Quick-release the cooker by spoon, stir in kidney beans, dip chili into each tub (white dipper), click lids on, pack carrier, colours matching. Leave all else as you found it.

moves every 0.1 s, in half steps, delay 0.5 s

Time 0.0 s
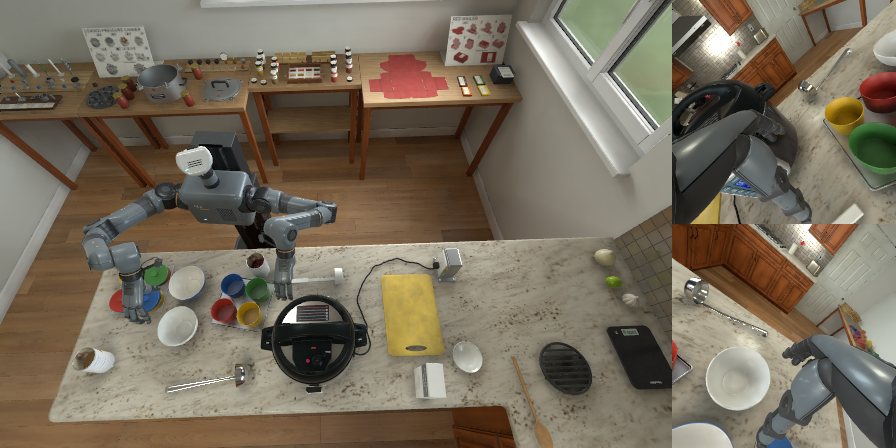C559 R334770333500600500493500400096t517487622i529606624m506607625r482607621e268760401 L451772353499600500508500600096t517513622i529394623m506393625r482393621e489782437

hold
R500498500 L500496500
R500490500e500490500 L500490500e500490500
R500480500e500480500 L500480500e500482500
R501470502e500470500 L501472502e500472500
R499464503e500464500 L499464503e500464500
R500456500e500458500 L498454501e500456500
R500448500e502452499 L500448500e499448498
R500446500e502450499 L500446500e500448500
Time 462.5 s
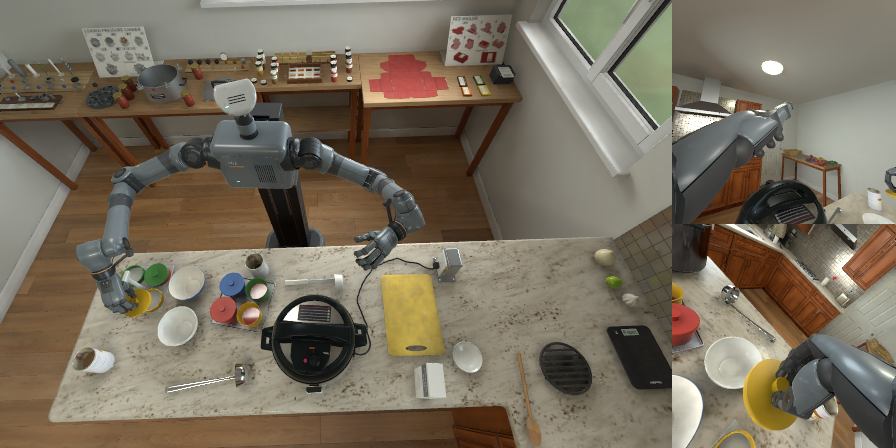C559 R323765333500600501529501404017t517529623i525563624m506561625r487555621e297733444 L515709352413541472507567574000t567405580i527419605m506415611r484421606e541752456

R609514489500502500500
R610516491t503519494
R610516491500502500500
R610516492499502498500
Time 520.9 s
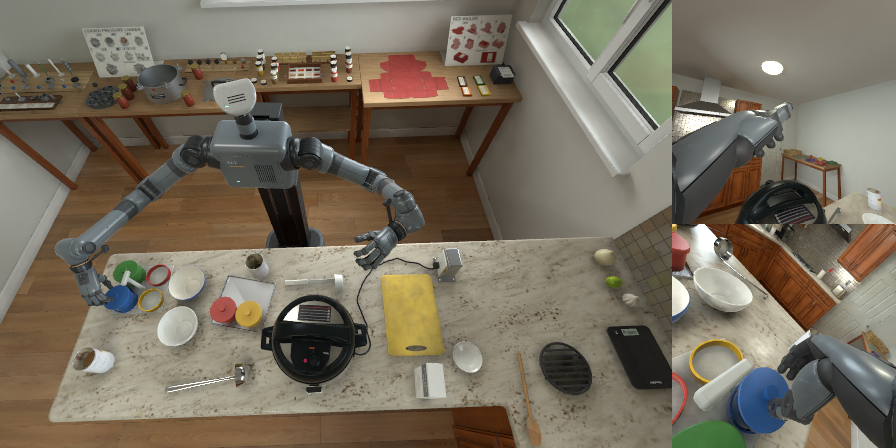C559 R277786349500600497529497404038t517519624i526574624m506574625r485574621e305756452 L515709352413540472507567574000t567405580i527419605m506415611r484421606e540751456

R605492488502490499500t500499500i500501500m500501500r500501500
R605492488502490499500t500498500i500501500m500502500r500501500
R605494488499492498500m500501500
R604498486497492497500
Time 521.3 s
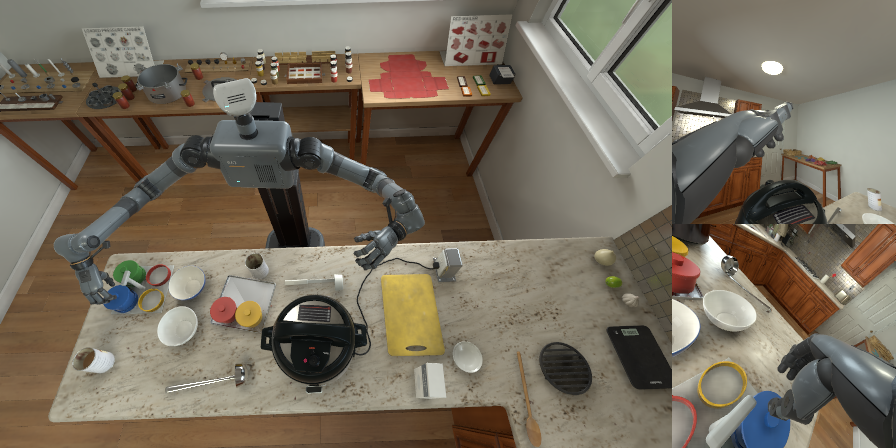C559 R290777348500600499533499406039t517519624i526575624m506574624r485575621e304754452 L515709352413541472507567574000t567405580i527419605m506415611r484421606e540751456

R604500486494494496500
R603504484494494496500
R603506484494494496500
R604510486497494497500
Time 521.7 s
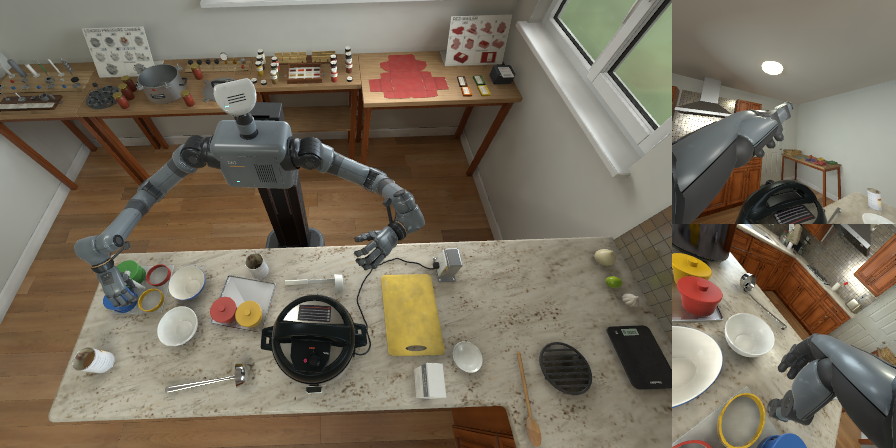C559 R312775346499600500540501408042t517517624i526576624m506576624r485576621e306757450 L515709352413540472507567574000t567405580i527419605m506415611r484421606e540751456

R605514488499494498500
R605516488500494500500
R605516490503494501500
R603518491503494503500
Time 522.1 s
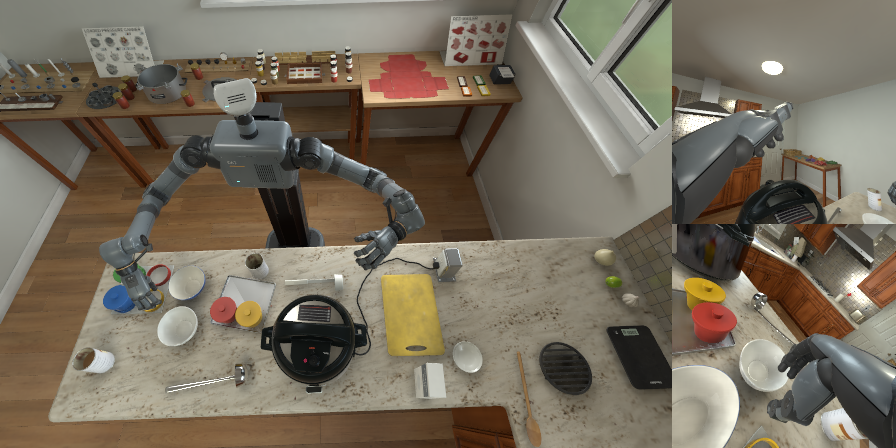C559 R335776342502600497544496410043t517517624i526576624m506577624r485576621e309761447 L515709352413541472507567574000t567405580i527419605m506415611r484421606e540751456

R603518489503494503500
R603520491503494501500
R603518491503494501500
R577514494503496501500
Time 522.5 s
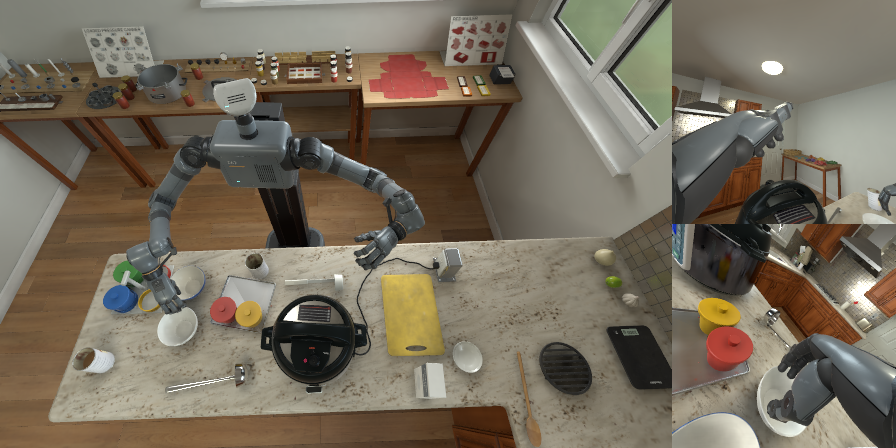C559 R357779340502600497548496412043t517517624i526576624m506577624r485576621e315765441 L515709352413541472507567574000t567405580i527419605m506415611r484421606e540751456

R535504497
hold
hold
hold
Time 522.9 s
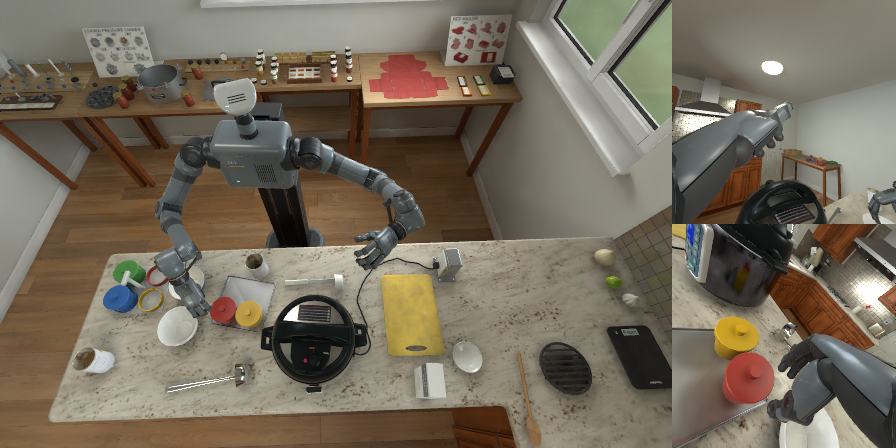C559 R379783338500600500551499414043t517517624i526576624m506577624r485576621e323767432 L515709352413541472507567574000t567405580i527419605m506415611r484421606e540751456

hold
R504532499
R506558500t500501500
R504562500i500499500m500499500
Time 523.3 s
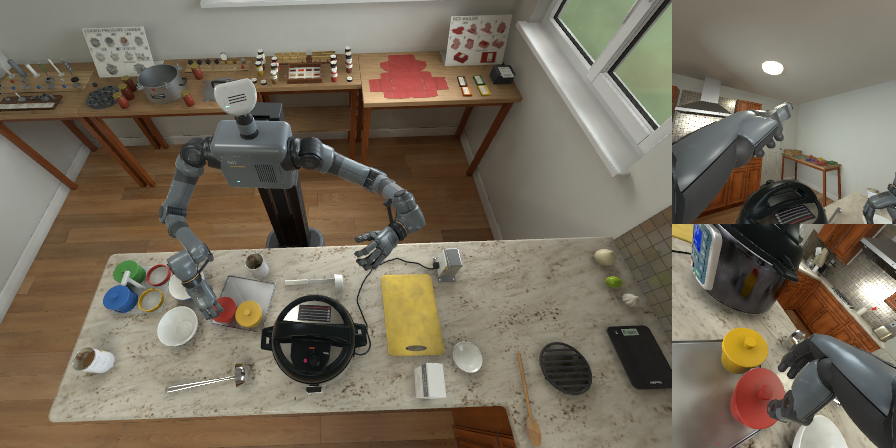C559 R387784337500600501552501415043t517517624i526576624m506577624r485576621e328767428 L515709352413540472507567574000t567405580i527419605m506415611r484421606e540751456

R502546499
R501526502
hold
hold
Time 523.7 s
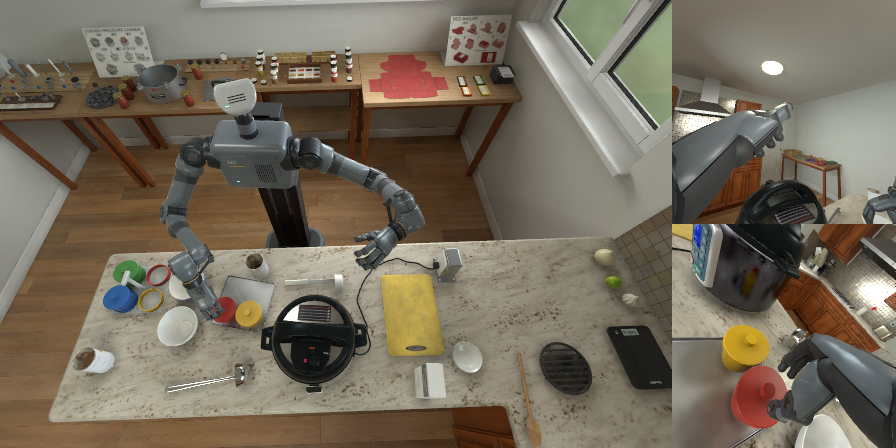C559 R387789337500600501552501415043t517517624i526576624m506577624r485576621e328768428 L515709352413540472507567574000t567405580i527419605m506415611r484421606e540751456

Rt500503500i500498500m500498500r500497500
Rt500505500i500496500m500495500r500495500
Rt500505500i500496500r500495500
Rt500504500i500496500m500495500r500494500
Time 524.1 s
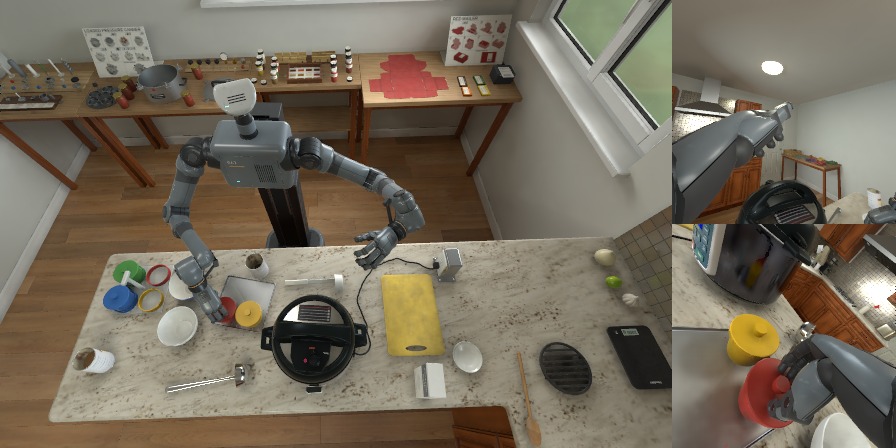C559 R387797337500600501552500415042t517518624i526575624m506576624r485576621e329771431 L515709352413541472507567574000t567405580i527419605m506415611r484421606e540751456

Rt500504500i500496500m500495500r500494500
Rt500504500i500496500m500495500r501494500
Rt500504500i500496500m500495500r501494500
Rt500505500i500496500m500495500r501494500
